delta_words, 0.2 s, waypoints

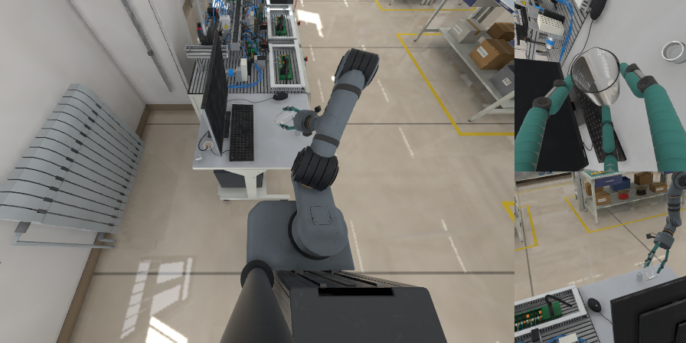R 162 724 670, -38 61 69, 91 39 16, 82. Camera 887, 0 90 43, 100 0 0

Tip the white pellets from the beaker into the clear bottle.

R right 13 away 7 tipnear 4 cw 10 tipleft 8 close 8
